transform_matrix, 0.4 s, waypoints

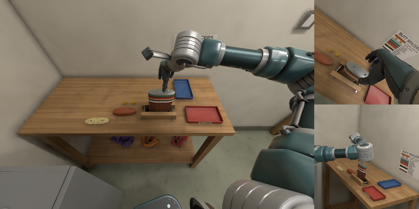R 529 -172 1038, 5 12 -99, 98 -19 3, 67, tips 15 6 125, 21 90 127, 4 86 126, -12 72 119, -27 79 109. Base. Head -18 48. Camera 137 -19 1365, 63 -21 -75, -30 -95 1
matrix: 0.184 0.982 0.050 0.529 0.975 -0.188 0.119 -0.172 0.126 0.027 -0.992 1.038; gripper: 0.067; thumb: 0.015 0.006 0.125; index: 0.021 0.090 0.127; middle: 0.004 0.086 0.126; ring: -0.012 0.072 0.119; little: -0.027 0.079 0.109
base: 0.000 0.000 0.000
head: -0.307 0.838

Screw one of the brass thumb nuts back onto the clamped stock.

matrix: 0.184 0.982 0.049 0.529 0.975 -0.189 0.119 -0.172 0.126 0.026 -0.992 1.037; gripper: 0.096; thumb: 0.015 -0.012 0.123; index: 0.024 0.105 0.124; middle: 0.006 0.105 0.125; ring: -0.010 0.040 0.067; little: -0.022 0.039 0.061
head: -0.306 0.837
